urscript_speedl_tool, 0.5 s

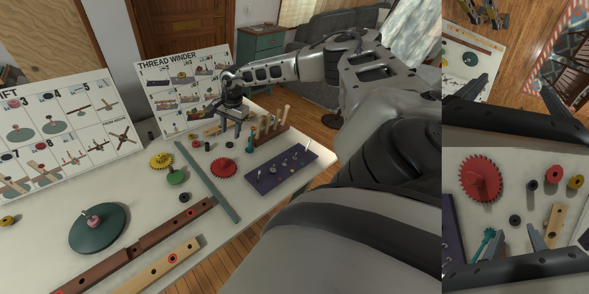R 35 435 536, 0 100 0, -80 0 61, 48. L -499 -45 -157, 0 100 0, -71 0 -71, 110. Base. Head -45 44. Camera 501, 0 69 72, 100 0 0

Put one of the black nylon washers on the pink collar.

speedl(in_tool([0.001, 0.000, 0.019, 0.00, 0.00, 0.00]), a=5) # right
rq_move(144) # right
speedl(in_tool([0.000, 0.000, 0.000, 0.00, 0.00, 0.00]), a=5) # left
rq_move(0) # left
set_base([0.000, 0.000, 0.000])
set_head([0.00, 0.00])
